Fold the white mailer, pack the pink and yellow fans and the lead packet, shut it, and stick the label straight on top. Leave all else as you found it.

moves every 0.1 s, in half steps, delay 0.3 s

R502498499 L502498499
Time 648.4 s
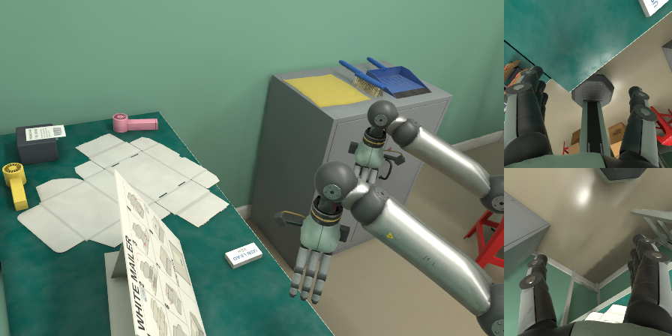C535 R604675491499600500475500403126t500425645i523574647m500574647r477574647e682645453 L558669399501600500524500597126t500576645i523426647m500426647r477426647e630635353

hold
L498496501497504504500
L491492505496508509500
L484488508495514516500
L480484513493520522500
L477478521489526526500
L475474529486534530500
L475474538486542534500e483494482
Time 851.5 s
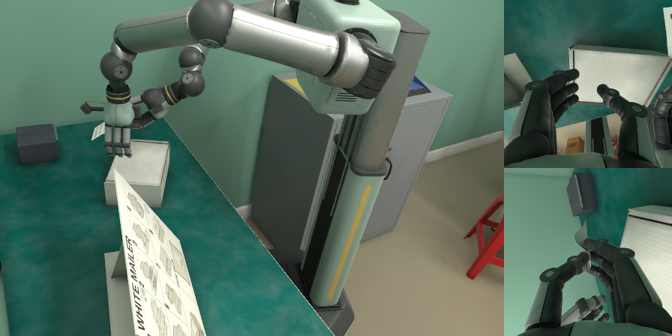C535 R427660520416553484552585509000t500493644i523502645m500507648r477501645e482610614 L432663487500600498493502600028t500523645i523478647m500478646r477478646e494561455

R560536477502508499500
R530538489
R512538496499502503500i500499500m500489495r500499500
R504538498
R503536501499500503500
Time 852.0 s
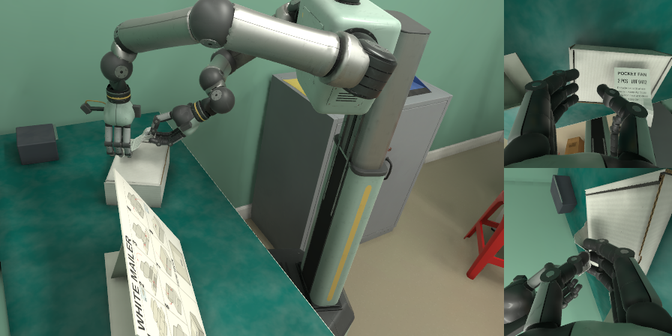C535 R450667511418556493556583505000t500493644i523502645m500507648r477501645e494636600 L432663487500600498493502600028t500523645i523478647m500478646r477478646e494561455

R503520501
hold
hold
hold
R502500499502500490500 L500514543
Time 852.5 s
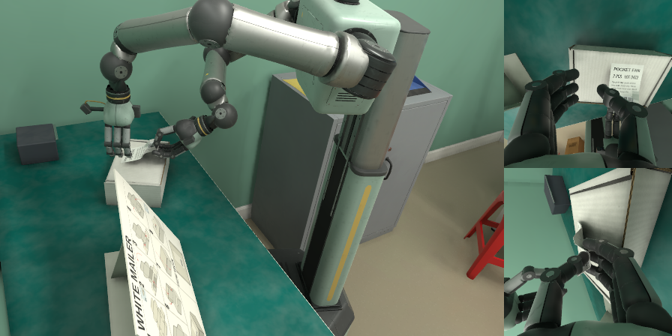C535 R450676511416554494554584504000t500493644i523502645m500507648r477500645e488629598 L432663487500600498493502600028t500523645i523478647m500478646r477478646e494561455

R501502497502500478500 L500530586
R498504501502500474500 L501538604
R498504501501500477500 L501540599500498500500e492560588
R498504501502500478500 L501546561e493562560
R499502498502500478500 L502550521
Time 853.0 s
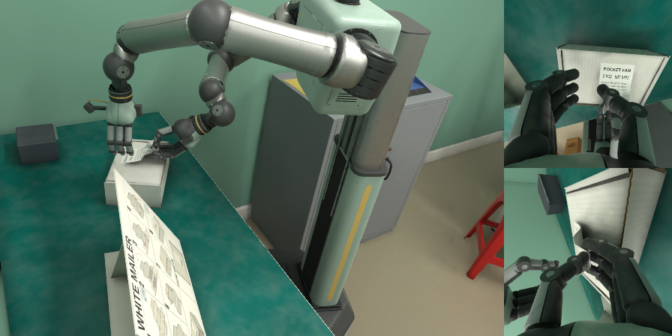C535 R451677510421561494561579505000t500493644i523502645m500507648r477500645e494636599 L432666496500600498493502600028t500523645i523478647m500478646r477478646e493564462

R501502497 L502538499
R501498497501500497500 L503522496
L502514499e498524505
Rm500488495e496498497 L503512501e499526503
R502498499 L504514500
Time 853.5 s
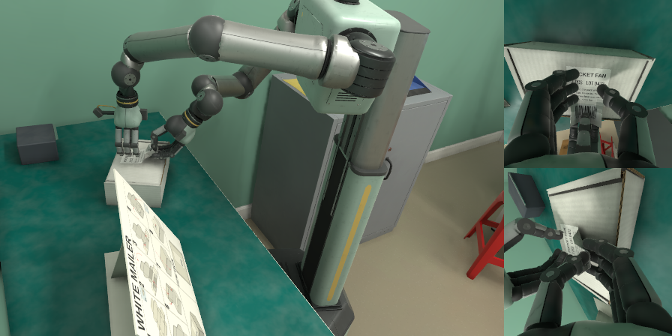C535 R450679511435576495576565506000t500493644i523502645m500506648r477500645e512653593 L431678510501600498492502600028t500523645i523478647m500478646r477478646e492577476

L503512496
L504510498
Lr500499501
hold
L504510498
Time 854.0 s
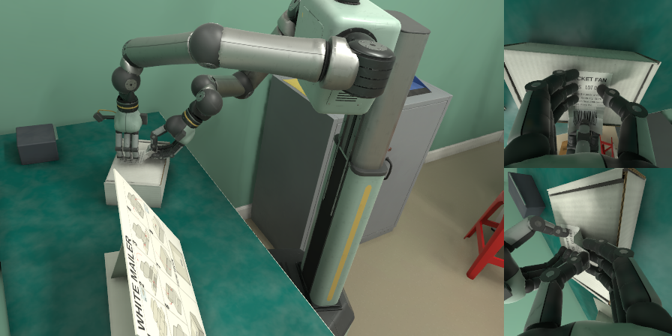C535 R450679511435576495575565506000t500493645i523502645m500506648r477500645e511653593 L431681510500600498492502600028t500523645i523478647m500478646r477479646e492580477

hold
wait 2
Lt500501501r500498502
hold
Rt500504499m500491496
Rt500501500m500497499
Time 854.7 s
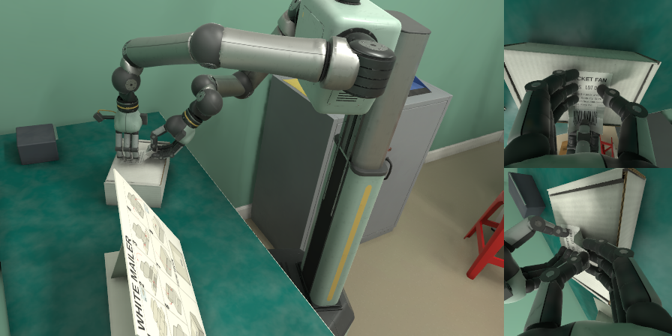C535 R450679511435576495575565506000t500493645i523502645m500506648r477500645e511653593 L431681510500600498492502600028t500523645i523478646m500478646r477479646e492581477

Rt500499500m500501500
Ri500501500r500501500
Ri500502500m500501499r500502500
Rt500498500m500501499 Lt500502500
Rt500496500i500504500m500502499r500504500 Lt500502500r500497501
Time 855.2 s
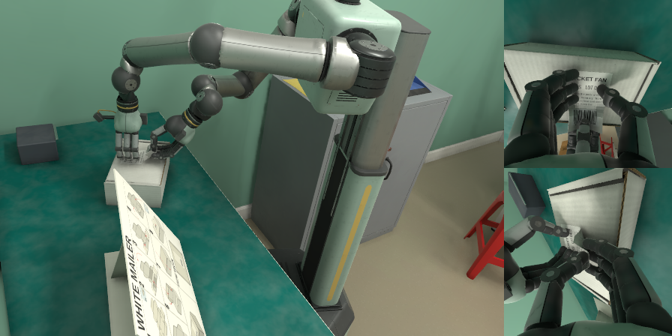C535 R450678511435576495575565506000t500492645i523502645m500507649r477500645e511653593 L431681510500600498492502600028t500523645i523478646m500478646r477479647e492581477

Rt500493500i500508501m500507498r500510501 Lt500502500
Rt500492500i500511501m500509498r500512501 Lt500502501
Rt500494500m500508497r500511501
Ri500506501r500507501 Li500500501
Ri500503501m500503497
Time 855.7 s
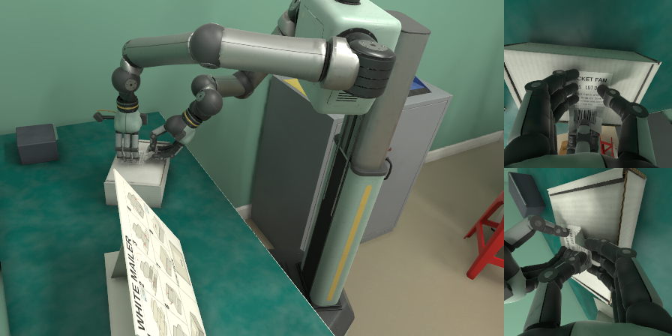C535 R450678511435576495575565506005t500489645i523506645m500511648r477504645e511653593 L431682510500600498492502600028t500524644i523478646m500478646r477479647e492581477

Lr500496502
R511496499m500501498
R513494500m500500499 Lt500502501
R516494501 Li500499500
R518492500m500499500 Lr500495501
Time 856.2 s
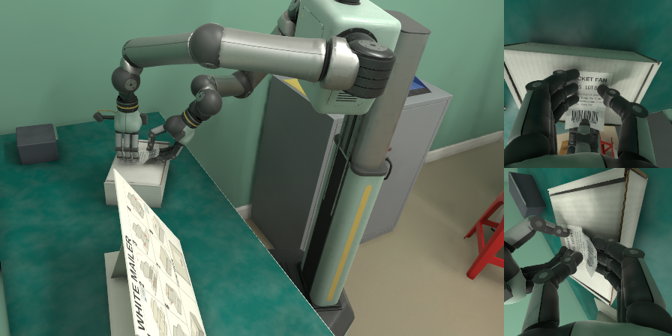C535 R449679511435575495575566506017t500483645i523515646m500518646r477515646e511652593 L431681510501600498492502600028t500524645i523479647m500478646r477479646e492581477

R518492500
R518494500m500499500
R512496498 Lr500496502
Rm500499499
hold
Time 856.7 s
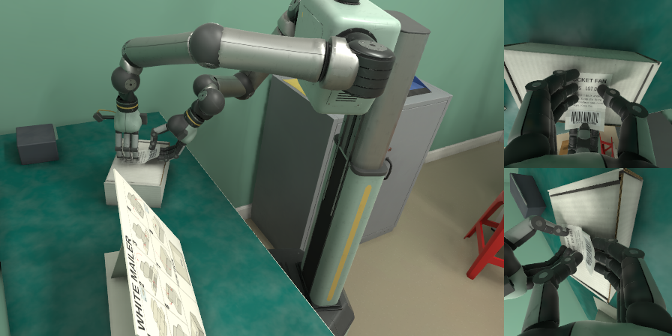C535 R451678511434575495575566506016t500483645i523515647m500517646r477515646e513654593 L431681510501600498492502600028t500524645i523478647m500478646r477478646e492580477

Rm500499499
Rm500500501 L504510498500500500500r500500501
Lr500501500
Lt500502502
R500502500
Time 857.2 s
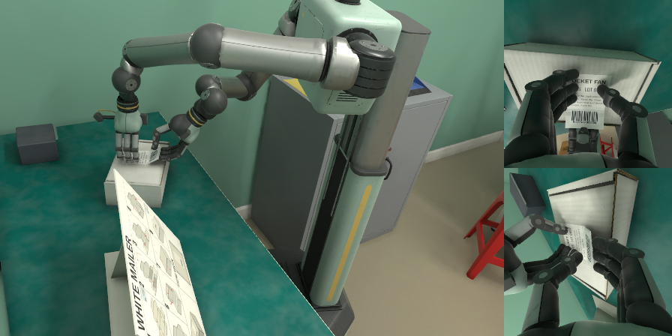C535 R453677511435575495575566506014t500483645i523515647m500515646r477515646e514654592 L431681510500600498492502600028t500523645i523478647m500478646r477476647e492581477

Lr500501499
Lr500502499
Lt500503501
hold
R507490501 Lt500504501
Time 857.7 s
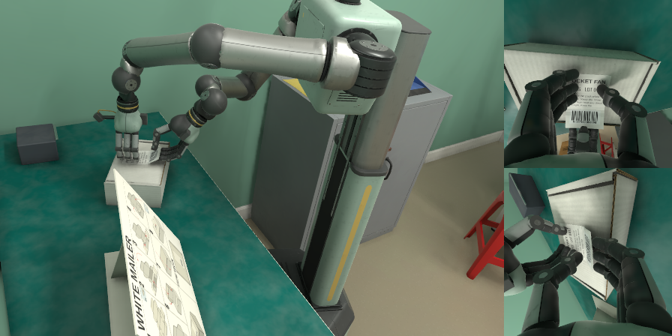C535 R453678511435576495575565506015t500483645i523515647m500516647r477515646e514654593 L431681510500600499493501600028t500523645i523478647m500478646r477476647e492581476

R519474501
R519458519500500504500t500497500i500504500m500503500r500504500
R504446550498500510500t500493500i500507500m500507500r500507500 Lt500504501
R487452577499502512500t500490500i500510500m500510500r500510500 L505506497
R475470590499502512500t500488500i500512500m500512500r500512500 L506498499
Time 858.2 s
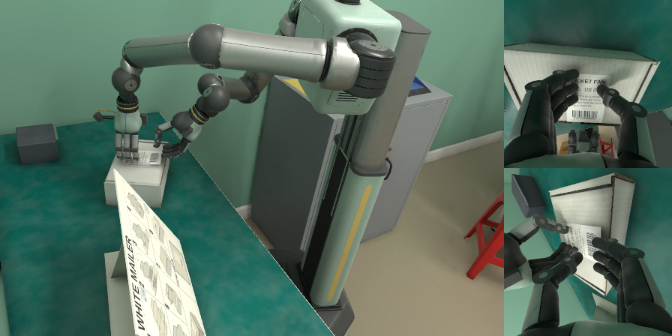C535 R455674512435575495575566506015t500483645i523515647m500516647r477515646e517656591 L431681510500600499493501600028t500523645i523478646m500478646r477478647e491581476

R470482593500500509500t500487500i500512500m500512500r500512500 L521490500
R468484594501500506500i500509500r500509500 L547484502
R469486591500500504500t500499500i500499500m500499500r500500501 L548484502t500499500
R466488590500500504500t500499500i500501500m500500499r500501500 L529490498t500498499
R460490591t500497500i500503500m500503500r500503500
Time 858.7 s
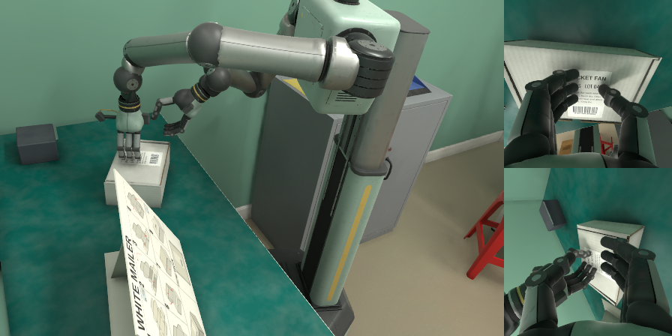C535 R449665534428569495569572505042t500470645i523529647m500529647r477529646e523657606 L433681510500600498492502600031t500526646i523478647m500478646r477478647e491579474

R456490591t500493500i500508500m500508500r500508500 Lt500498499
R468494567t500493500m500508500 L502504499
R486494533i500505500r500505500 L505510497
L507514496
L505516497
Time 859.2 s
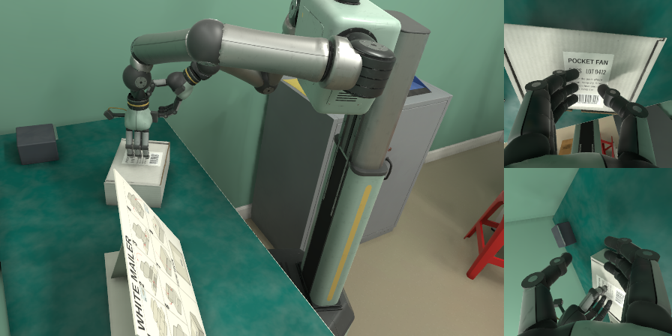C535 R439662559427568494567574505052t500465645i523534647m500534647r477535647e534656617 L438679511500600498492502600029t500524645i523478647m500478646r477478647e491576468

L504512498
hold
L504508498
hold
Li500501500
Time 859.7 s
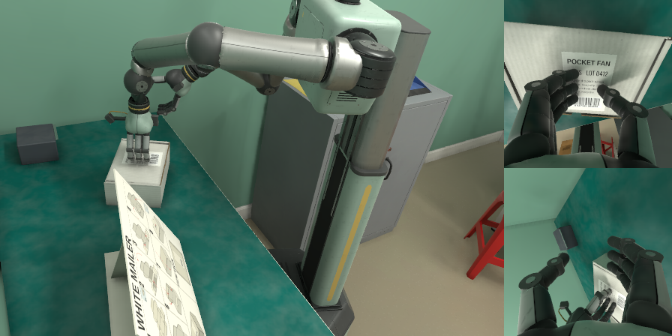C535 R438662561426567494567574505059t500461645i523537647m500538646r477538647e536657617 L439682511500600498492502600028t500523645i523478646m500478646r477478647e491578468

hold
L521502500t500501501
L551490502
L557490501
L536502499
L516512501t500499500
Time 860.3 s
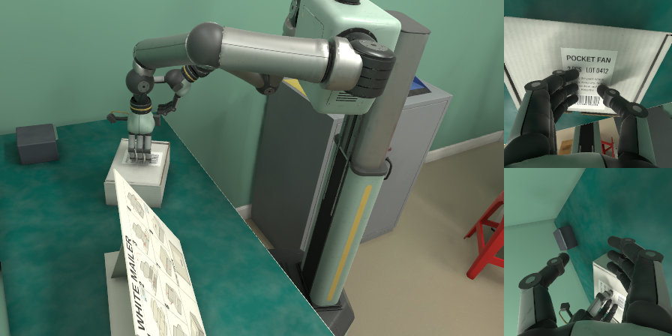C535 R437662562426567495567574505059t500461645i523537647m500538646r477538647e536657617 L441682511500600498492502600028t500524645i523478646m500478646r477478647e491577467

L505510502
hold
Lt500501500
hold
hold
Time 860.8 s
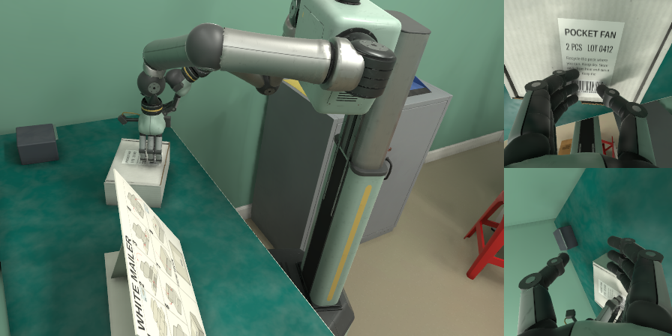C535 R438662562426567495567574505059t500461645i523537647m500538646r477538647e536657617 L448682511500600498492502600027t500523645i523478646m500478646r477478647e491576462

L503492496
L501470493i500499501
L496448480t500505500i500495500m500496500r500496500
L495442460t500508500i500492500m500493500r500493500
L492446438t500511500i500490500m500490500r500490500
L490452426t500512500i500489500m500489500r500489500
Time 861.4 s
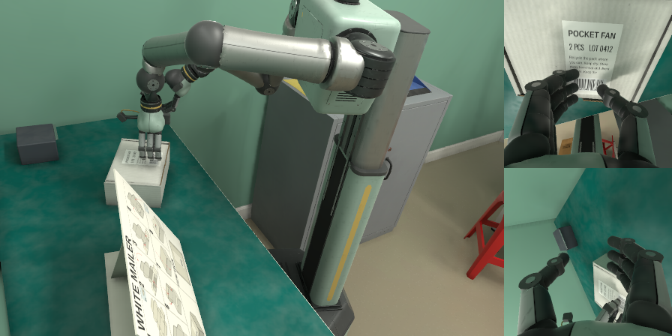C535 R437662561426567495567574505059t500461645i523537647m500538646r477538647e536657617 L447678510500600498493502600028t500523645i523478647m500478646r477478647e491575461

L487454421t500510500i500490500m500490500r500490500
L487456421t500507500
L488456422
L488454418500500500500
L491464437
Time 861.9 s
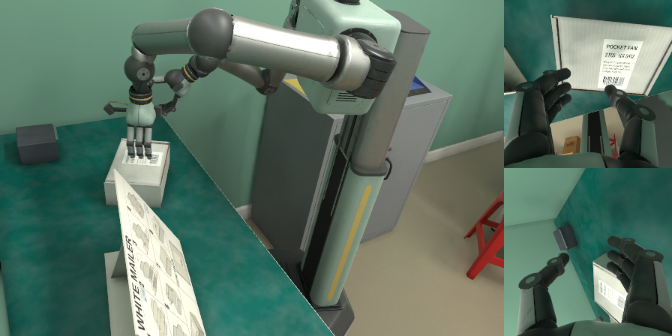C535 R438662561426567494567574505059t500461645i523537647m500538646r477538647e536657617 L444665493500600498492502600054t500537645i523465647m500465646r477465647e494565448

L497484470
L501496493
hold
hold
hold
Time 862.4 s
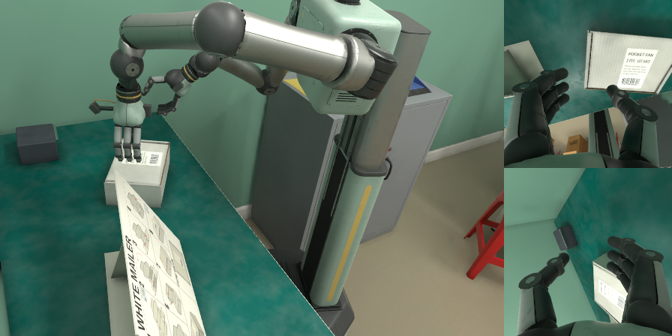C535 R438662561426567495567574505059t500461645i523537647m500538646r477538647e536657617 L441657478500600499493501600059t500539645i523462647m500462646r477462647e499559438

hold
R506496499
L504498500
R504496498
hold
hold
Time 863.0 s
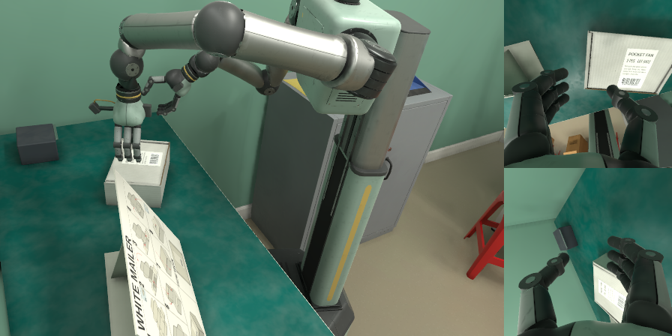C535 R438662561426567495567574505059t500461645i523537647m500538646r477538647e536657616 L441657478500600498493502600059t500539645i523462647m500462646r477462647e498559438

hold
hold
hold
hold
hold
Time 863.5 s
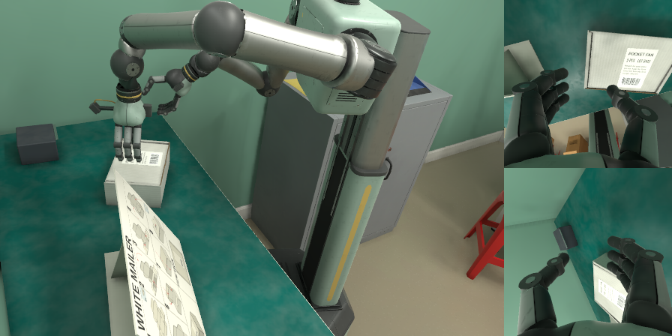C535 R438662561426567495567574505059t500461645i523537647m500538646r477538647e537658615 L442657478500600498493502600059t500539645i523462647m500462646r477462647e499559438

hold
hold
hold
hold
hold
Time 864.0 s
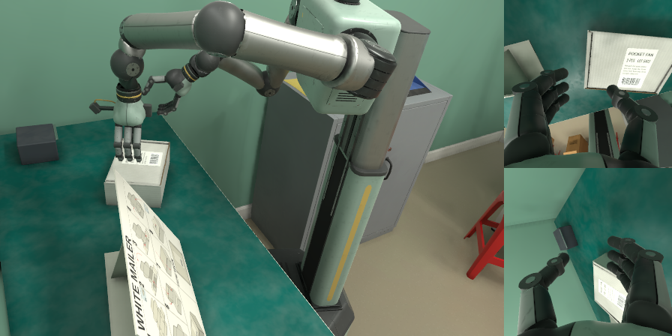C535 R438662561426567495567574505059t500461645i523537647m500538646r477538647e536658615 L442657478500600498493502600059t500539645i523462647m500462646r477462647e499559438

done
